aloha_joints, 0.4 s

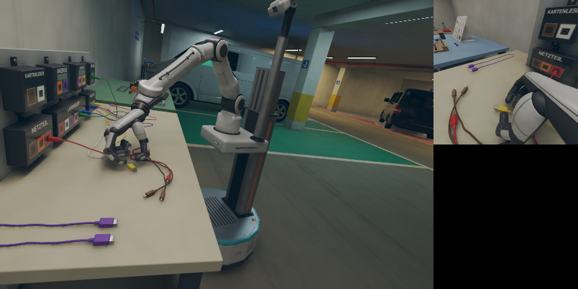R joints -25 38 88 -109 -26 150, 693 438 866, -16 50 -85, 96 29 0, 13, tips 25 42 154, 25 91 156, 9 61 106, -14 57 94, -30 55 85. Torso joints 448. Base. Camera 827 1142 1210, -50 -81 -31, -86 47 18
[-0.428, 0.671, 1.533, -1.905, -0.448, 2.623, 0.10, 0.025, 0.042, 0.154, 0.025, 0.091, 0.156, 0.009, 0.061, 0.106, -0.014, 0.057, 0.094, -0.030, 0.055, 0.085, 0.448, 0.000, 0.000, 0.000]

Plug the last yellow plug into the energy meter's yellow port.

[-0.434, 0.707, 1.535, -1.812, -0.421, 2.516, 0.10, 0.024, 0.043, 0.154, 0.025, 0.091, 0.156, 0.009, 0.062, 0.106, -0.014, 0.057, 0.094, -0.030, 0.055, 0.085, 0.448, 0.000, 0.000, 0.000]
